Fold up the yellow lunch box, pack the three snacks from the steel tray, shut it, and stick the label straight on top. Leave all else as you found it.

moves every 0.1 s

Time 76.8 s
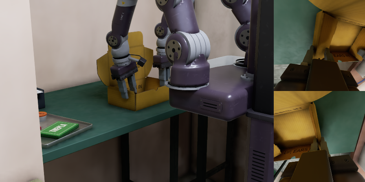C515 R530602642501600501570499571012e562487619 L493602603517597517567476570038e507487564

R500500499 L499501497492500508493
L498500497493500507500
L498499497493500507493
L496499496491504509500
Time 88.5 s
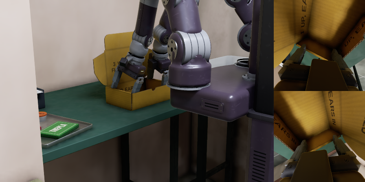C515 R521601646492593535447467578090e558488611 L486601609466594508573532439089e519488572

R506510503500502495500 L497515497497494498500
R504509502500504496500 L499512498498491497500
R503509500500508497500 L500510499498488497500
R502509499499510497500 L501508500498487497500
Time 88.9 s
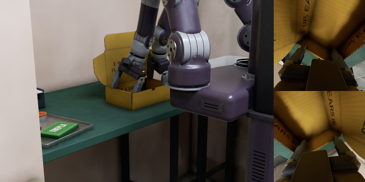C515 R521601646495593537450465580090e557489610 L486601609464593506577534446089e520489572

R502508499498508498500 L501508499498490497500
hold
hold
hold
hold
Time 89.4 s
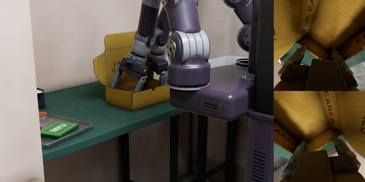C515 R520601646497592538455465582090e556489610 L486601610463593503581534452089e521489574

R504506500 L499506496
R504501500e496497504 L499501496e496496504
R504493500e495489504 L499493496e496488504
R504483500e497481503 L500483497e497481503
